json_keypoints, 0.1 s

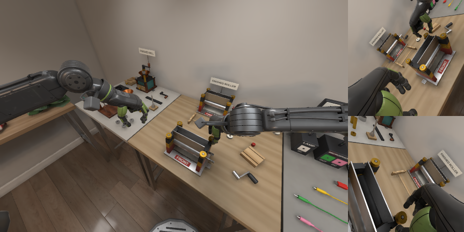R 430 -126 151, 1 0 -100, 100 7 1, 22, tips 14 21 124, 16 72 125, 7 43 69, -10 41 60, -22 40 54. L 420 178 224, 0 1 -100, -56 83 1, 38, tips 15 -20 124, 24 -73 125, 7 -73 125, -10 -41 66, -21 -39 59. Base. Camera 106 7 550, 74 6 -67, 8 -100 0
{"right": {"points": [428.7, -126.2, 270.5, 408.8, -127.7, 150.4, 450.5, -124.9, 150.7], "thumb": [14.2, 20.5, 124.0], "index": [15.7, 72.0, 125.2], "middle": [6.6, 42.7, 69.3], "ring": [-9.8, 41.4, 59.8], "little": [-21.9, 40.5, 54.3]}, "left": {"points": [420.3, 176.9, 344.4, 404.0, 201.8, 224.6, 436.2, 153.6, 224.2], "thumb": [15.1, -20.2, 123.9], "index": [24.1, -73.1, 125.3], "middle": [6.7, -73.3, 124.7], "ring": [-9.8, -40.6, 65.8], "little": [-21.5, -38.9, 59.3]}, "base": [0.0, 0.0, 0.000]}

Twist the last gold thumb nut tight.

{"right": {"points": [432.3, -143.0, 296.6, 412.5, -144.7, 176.4, 454.2, -141.8, 176.8], "thumb": [14.8, 20.2, 123.9], "index": [14.7, 72.0, 125.2], "middle": [6.6, 43.4, 72.8], "ring": [-9.8, 41.4, 63.8], "little": [-21.9, 40.5, 57.3]}, "left": {"points": [406.6, 127.6, 341.3, 391.4, 152.3, 221.2, 421.1, 102.3, 221.3], "thumb": [14.9, -20.5, 124.0], "index": [24.2, -73.2, 125.3], "ring": [-10.0, -40.4, 65.0], "little": [-20.7, -39.0, 59.4]}, "base": [0.0, -0.1, -0.001]}
